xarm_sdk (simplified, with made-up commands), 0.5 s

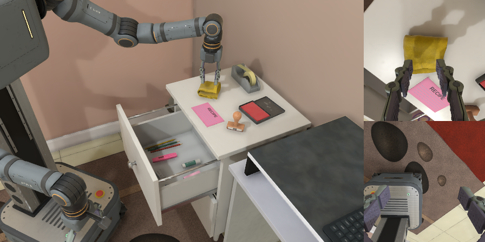R 423 -216 184, 0 0 -100, 0 -100 0, 106. L 536 480 338, 0 0 -100, 98 19 0, 40. Camera 870 -521 1048, -31 68 -67, 91 41 0
right.set_servo_cartesian([422.6, -216.1, 183.9, 179.9, 0.1, 0.0])
right.set_gripper_position(850)
left.set_servo_cartesian([535.6, 480.5, 338.0, -180.0, 0.2, 100.9])
left.set_gripper_position(321)

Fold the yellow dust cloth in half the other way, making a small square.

right.set_servo_cartesian([422.4, -216.1, 184.0, 179.9, 0.1, 0.0])
left.set_servo_cartesian([507.8, 478.5, 323.8, -190.7, 0.1, 100.5])
left.set_gripper_position(281)
